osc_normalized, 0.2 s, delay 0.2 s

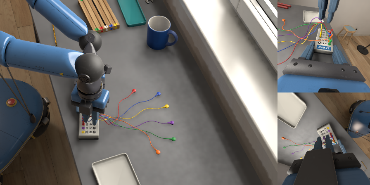R 662 -112 85, 0 0 -100, -99 -16 0, 16. L 619 -50 21, 44 -81 -39, -88 -47 0, 60. Camera 1061 -761 1205, -22 57 -79, 90 44 6

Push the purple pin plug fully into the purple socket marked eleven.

[0.000, 0.005, -0.080, 0.000, 0.000, 0.000, 0.78, 0.000, 0.000, 0.000, 0.000, 0.000, 0.000, -0.06]
